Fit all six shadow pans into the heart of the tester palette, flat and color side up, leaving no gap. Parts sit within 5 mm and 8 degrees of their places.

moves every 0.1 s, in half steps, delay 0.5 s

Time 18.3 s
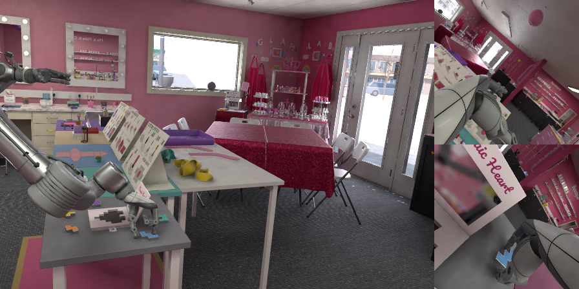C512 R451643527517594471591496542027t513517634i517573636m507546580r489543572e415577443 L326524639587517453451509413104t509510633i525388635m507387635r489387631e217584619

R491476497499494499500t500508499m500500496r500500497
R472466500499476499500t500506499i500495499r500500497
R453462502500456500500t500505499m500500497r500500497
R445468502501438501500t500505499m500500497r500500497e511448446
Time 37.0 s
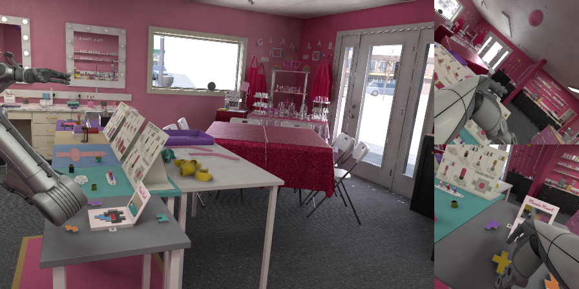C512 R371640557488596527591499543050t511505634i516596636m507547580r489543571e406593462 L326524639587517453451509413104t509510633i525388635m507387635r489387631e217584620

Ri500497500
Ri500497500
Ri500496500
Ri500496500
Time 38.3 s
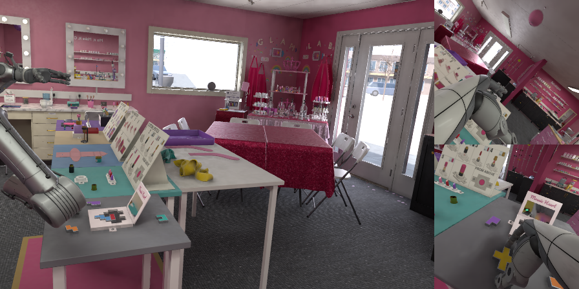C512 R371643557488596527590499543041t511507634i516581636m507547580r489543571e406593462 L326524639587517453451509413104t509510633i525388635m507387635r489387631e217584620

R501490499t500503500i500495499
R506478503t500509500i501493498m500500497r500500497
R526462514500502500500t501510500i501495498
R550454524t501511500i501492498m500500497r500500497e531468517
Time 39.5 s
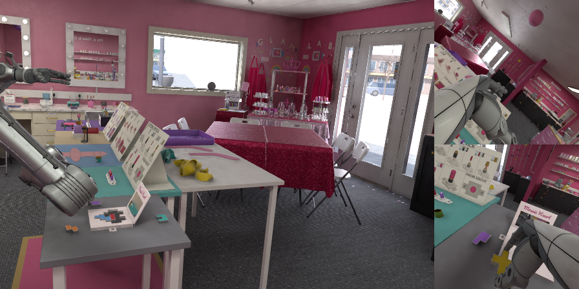C512 R392631561489596527593500538037t511507634i516571636m507548574r489543565e416581460 L326524639587517453451509413104t509510633i525388635m507387635r489387631e217584620

R507510499
hold
hold
R500500497500502500500
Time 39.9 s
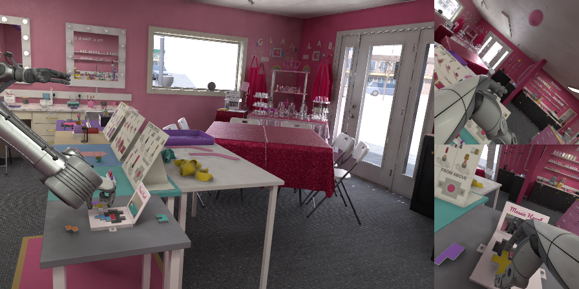C512 R407635560490596528594500534037t511507634i516571636m507548570r489545563e419576454 L326524639587517453451509413104t509510633i525388635m507387635r489387631e217584620

hold
hold
hold
hold
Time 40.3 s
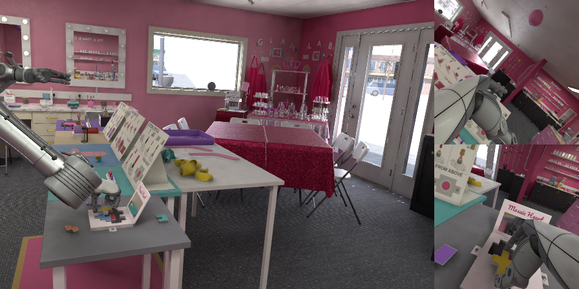C512 R408637560491596528594499534037t511507634i516571636m507548570r489545562e418576454 L326524639587517453451509413104t509510633i525388635m507387635r489387631e217584620

R499498499
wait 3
R506498500500500503500
R510498501500502506500
R507502501t500508500
R501504499t500508500
R499504499t500508500
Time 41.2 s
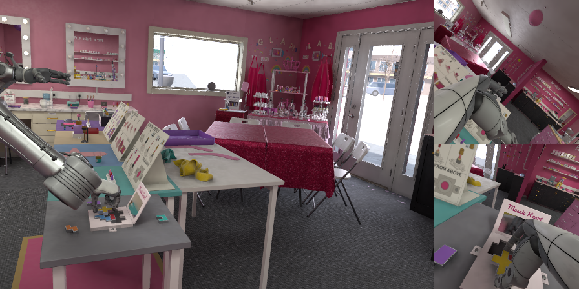C512 R408637560491596528594499534037t511507634i516571636m507548570r489545562e418577454 L326524639587517453451509413104t509510633i525388635m507387635r489387631e217584620

R500502497t500508500
R500502497t500509500
R501502496t500509500
R501502496t500508500
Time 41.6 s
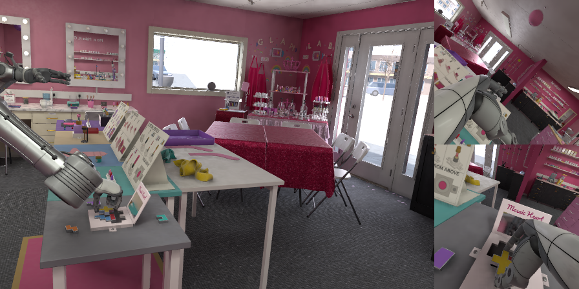C512 R409638560489595528594502533037t511507634i516571636m507548570r489545562e418576454 L326524639587517453451509413104t509510633i525388635m507387635r489387631e217584620

Rt500508500
R500500497t500508500
Rt500509500
R499502499t500509500
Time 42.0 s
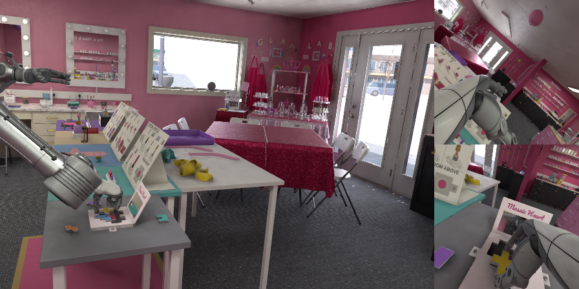C512 R409638560489595528594502533037t511507634i516571636m507548570r489545562e418576454 L326524639587517453451509413104t509510633i525388635m507387635r489387631e217584620

Rt500508500
Rt500508500
R500498497t500508500
Rt500509500
Rt500509500
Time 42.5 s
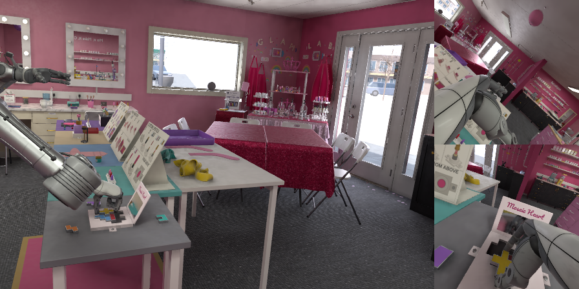C512 R410639560489595528594502533037t511507634i516571636m507548570r489545562e418577454 L326524639587517453451509413104t509510633i525388635m507387635r489387631e217584620

Rt500506500i501494499
Rt500502500i500498500
Rt500499500i500501500
hold
Rt500499500
Rt500499500i500501500
Rt499497500i500503500
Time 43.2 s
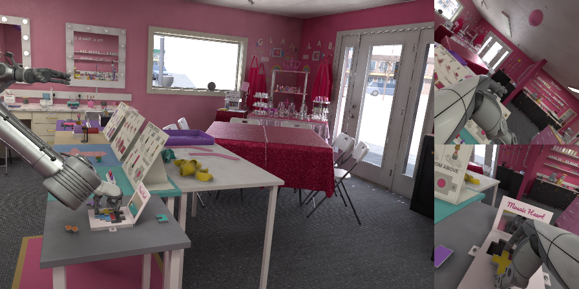C512 R410639560489595528594502533037t511506634i516572636m507548570r489545562e418577454 L326524639587517453451509413104t509510633i525388635m507387635r489387631e217584620

Rt499495500i500507500m500500502r500499503
Rt500498500i500509500m500499506r500499505
Rt500501500i500510500m500499508r500499506
Rt501503500i500509499m499500506r500499505
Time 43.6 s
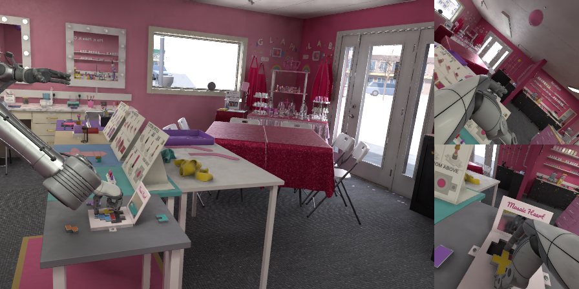C512 R410639560489595528594502533039t511505634i516573636m507548570r489545562e418577454 L326524639587517453451509413104t509510633i525388635m507387635r489387631e217584620

Rt501503500m499500504r500499504
Rt501503500
Rt501503500i500501500
Rt501503500m500500501
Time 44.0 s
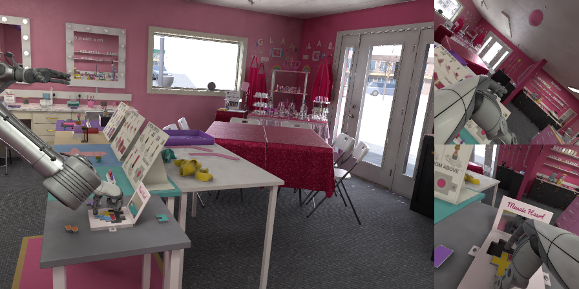C512 R410639560489595528594502533047t511502634i516583636m507547576r489544567e418577454 L326524639587517453451509413104t509510633i525388635m507387635r489387631e217584620

Rt500503500
Rt500503500
Rt500503500
Rt500503500
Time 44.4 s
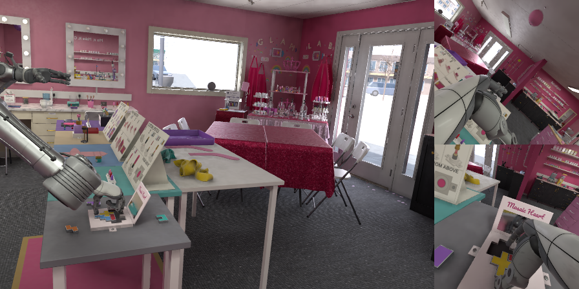C512 R410639560489595528594502533044t511507634i516589635m506547580r489543571e418577454 L326524639587517453451509413104t509510633i525388635m507387635r489387631e217584620

Rt500499500i500503500
R500488497t499495500i500507500
R500474497t499494500i500508500e511482503
R510446498499502499500i500505500e520470505
R523418500499508499500t500499500e526460511
R540406500496520496500e529458522
R554404499494534492500t500501500e526464536
R562414502494548489500e518480554
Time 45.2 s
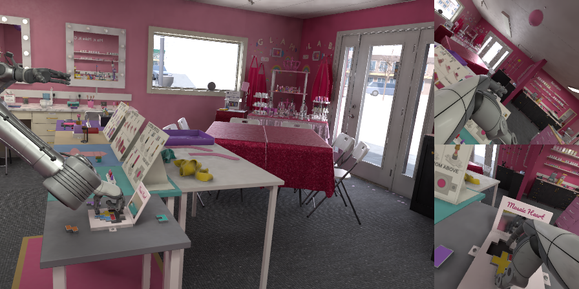C512 R410638560489595528595502533047t511506634i516594635m506547580r489543571e419575454 L326524639587517453451509413104t509510633i525388635m507387635r489387631e217584620

R565428505497558486500e508498566
R567444506501566484500e498514576
R567462506504572487500e491522581
R565482511501572496500e509476588
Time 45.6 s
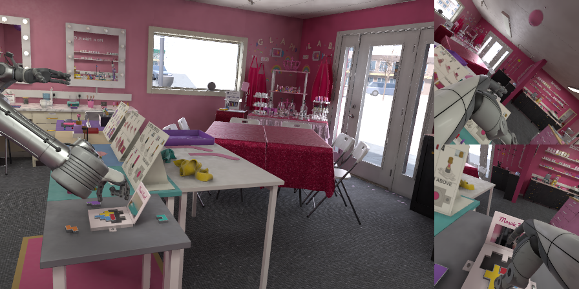C512 R416621560494596527597500523051t511504634i516597635m506547580r489543571e424567457 L326524639587517453451509413104t509510633i525388635m507387635r489387631e217584620

R568494513494570506500e534414594
R572502512485568519500e532398596
R571512511476562533500e514422595
R567528509472556540500e494452600
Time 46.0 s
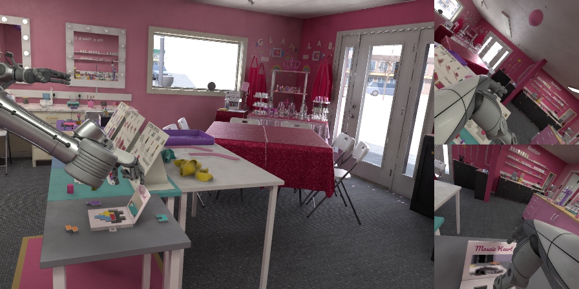C512 R431607561514596526597491479051t511505634i516597635m506547580r489543571e424569471 L326524639587517453451509413104t509510633i525388635m507387635r489387631e217584620

R562544505472554540500e480462606
R552564498476548536500e469474609
R542582491483540528500e456494608
R530588487490528516500e449516592
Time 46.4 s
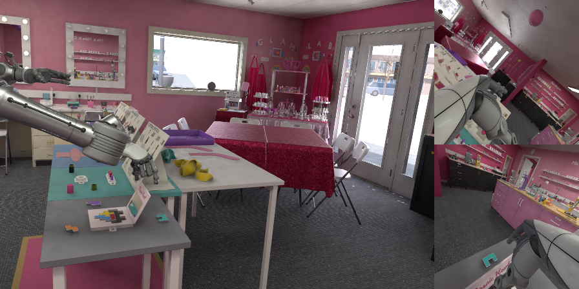C512 R448608564512599507572496431051t511505634i516597635m506547580r489543571e429552490 L326524639587517453451509413104t509510633i525388635m507387635r489387631e217584620

R517580489497516506500e450534568
R507564490e459540547
R503546491
R500526494
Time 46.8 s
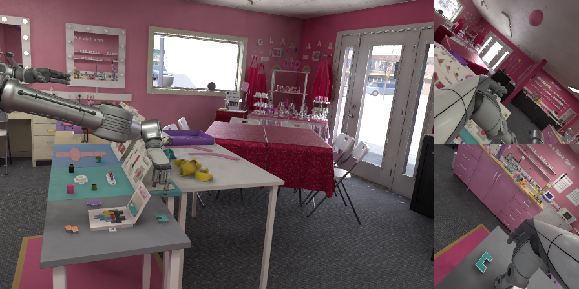C512 R458622563484598490544497410051t511505634i516597635m506547580r489543571e423547513 L326524639587517453451509413104t509510633i525388635m507387635r489387631e217584620

hold
hold
hold
R497498494500500500500
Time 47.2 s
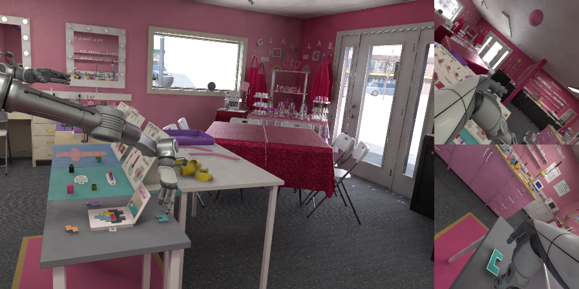C512 R461635562480597489536497407051t511505634i516597635m506547580r489543571e415553523 L326524639587517453451509413104t509510633i525388635m507387635r489387631e217584619

hold
R497508494t500503500i500496500
R497522494t501504500i500495500
R496526496t501504500i500495500
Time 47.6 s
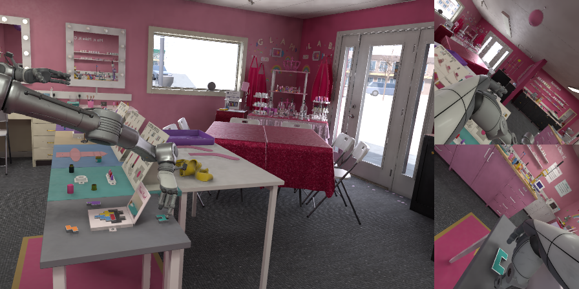C512 R461637562481598489537497407051t511505634i516597635m506547580r489543571e415554523 L326524639587517453451509413104t509510633i525388635m507387635r489387631e217584619

R496520496t501504500i500495500
R497512494t501504500i500495500
Rt501504500i500495500
Ri500495500
